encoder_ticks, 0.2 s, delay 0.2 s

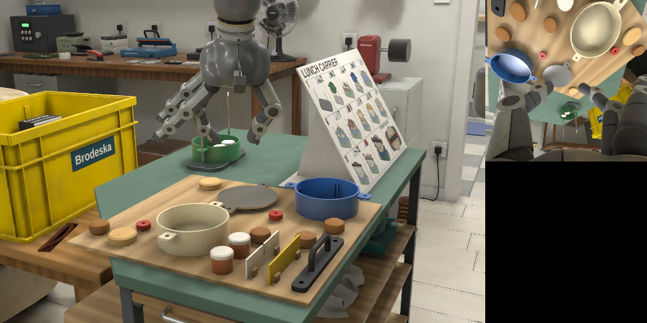R joints -43 32 -6 106 -35 51 9, 529 263 184, 19 -23 -95, 85 52 4, 47, tips 0 -36 176, 30 124 158, 0 34 178, -30 124 157. Torso joints 759. Base. Camera 59 1044 415, 48 -83 -30, -87 -50 -2
1558,2410,1980,3257,1653,2625,2153,47,0,-36,176,30,124,158,0,34,178,-30,124,157,759,0,0,2048

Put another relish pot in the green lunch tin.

1471,2466,2021,3271,1614,2535,2184,47,0,-36,176,30,125,157,0,34,178,-30,124,157,759,0,0,2048
